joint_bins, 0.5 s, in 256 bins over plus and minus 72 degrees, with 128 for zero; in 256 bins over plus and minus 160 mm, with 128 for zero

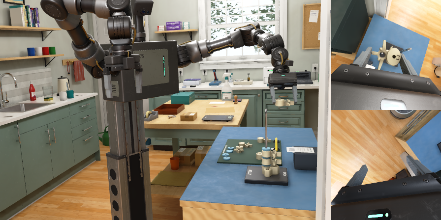R joints -32 138 34 104 -70 36 138, 480 -412 431, 0 0 -100, 0 100 0, 110. L joints 111 40 -122 86 -37 17 -84, 681 253 322, 37 -43 -82, -76 -65 0, 76. Torso joints 915. Base. Camera 1450 -1097 577, -74 65 -18, 67 74 -5

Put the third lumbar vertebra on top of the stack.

128 128 128 128 128 128 128 255 127 122 132 135 130 125 131 153 128 128 128 128
